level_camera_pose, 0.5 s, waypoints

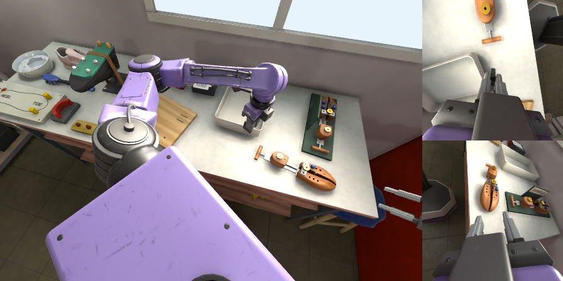R 546 567 104, -61 56 56, 25 -54 81, 45. L 149 536 359, -1 100 0, -75 -1 -66, 13. Base. Head 48 61. Camera 702, 0 88 48, 100 0 0
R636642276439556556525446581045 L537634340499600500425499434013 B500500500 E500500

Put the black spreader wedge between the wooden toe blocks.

L584637314500600499443500418000
